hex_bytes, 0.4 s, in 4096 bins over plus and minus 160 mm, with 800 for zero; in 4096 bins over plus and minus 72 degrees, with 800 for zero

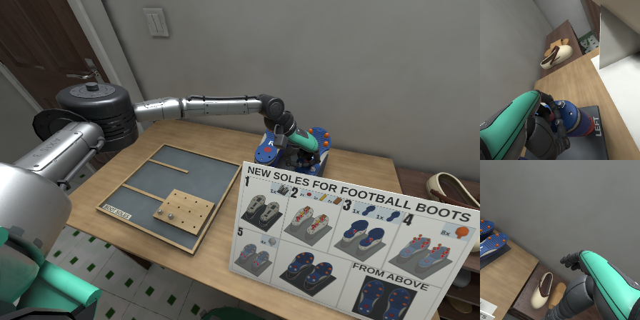R 462 2 207, 0 100 0, 34 0 94, 96, tips 15 -12 123, 21 106 124, 4 106 125, -13 107 122, -28 104 102. L 164 419 385, 0 100 0, -100 0 3, 4, tips 19 -33 106, 20 -59 108, 7 -45 63, -10 -43 56, -22 -42 51. Base. Head 20 39. Camera 553, -3 71 71, 100 4 0

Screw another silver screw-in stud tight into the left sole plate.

8008008008008008000008008008008008008008008008008008008008008008008018077FF800809812EE07F288982F7F576F84E800800800800800800800800800800800800800800
